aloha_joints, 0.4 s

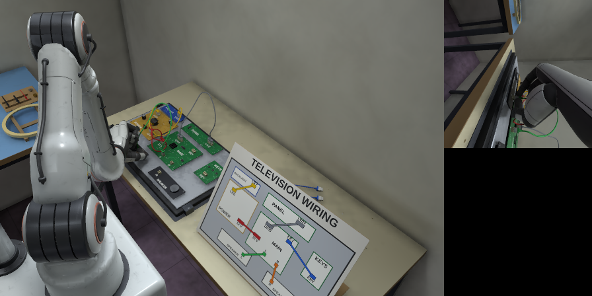R joints -58 45 131 31 -74 -36, 426 456 48, 77 11 -63, 0 99 17, 0, tips 23 54 153, 26 79 156, 9 64 89, -15 61 79, -31 59 72. Torso joints 585. Base. Camera 9 -507 967, 47 58 -67, 78 -63 0
[-1.015, 0.794, 2.283, 0.546, -1.288, -0.625, 0.00, 0.023, 0.054, 0.153, 0.026, 0.079, 0.156, 0.009, 0.064, 0.089, -0.015, 0.061, 0.079, -0.031, 0.059, 0.072, 0.585, 0.000, 0.000, 0.000]

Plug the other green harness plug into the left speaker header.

[-1.012, 0.815, 2.274, 0.550, -1.308, -0.616, 0.00, 0.027, 0.066, 0.148, 0.028, 0.067, 0.149, 0.009, 0.063, 0.089, -0.015, 0.061, 0.079, -0.031, 0.059, 0.072, 0.584, 0.000, 0.000, 0.000]
